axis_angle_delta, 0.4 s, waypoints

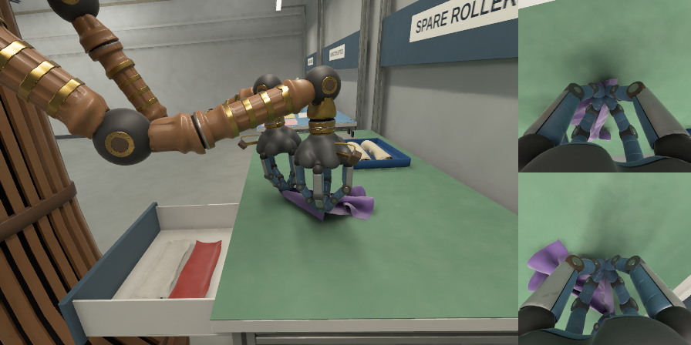R 758 -8 872, 2 -4 -100, -95 32 -3, 3, tips 0 -11 177, 11 1 176, 2 12 176, -11 -2 176. L 671 145 866, 14 -2 -99, -59 80 -10, 6, tips 0 14 177, 12 -1 177, 0 -12 177, -10 1 176. Base. Camera 660 -610 1186, -9 93 -34, 100 7 -7

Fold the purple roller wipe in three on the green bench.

right position: 0.0 0.0 4.4; gripper: 0.0; thumb: 0.0 0.8 -0.5; index: -1.4 -0.1 -0.8; middle: -0.2 -1.5 -0.9; ring: 1.4 0.2 -0.8
left position: 0.0 -0.1 4.4; gripper: 0.0; thumb: 0.0 -0.3 -0.2; index: -0.4 0.1 -0.2; middle: 0.0 0.5 -0.3; ring: 0.2 -0.1 -0.1
base: 0.0 0.0 0.0
